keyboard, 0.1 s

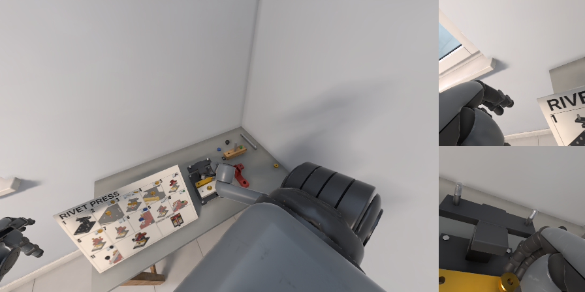R -38 704 436, -19 98 -1, -11 -1 99, 25, tips 17 27 123, 25 67 125, 6 69 125, -13 40 66. L -545 490 95, 1 100 1, 82 0 -58, 96, tips 17 13 122, 29 -106 123, 6 -107 125, -18 -107 121. Base. Head -44 47. Camera 1547, 0 73 69, 100 0 0

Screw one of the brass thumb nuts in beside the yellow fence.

R> e2 x16 thumb 0 11 -4 index 0 -6 -2 middle 0 -6 -3 ring 0 0 -2
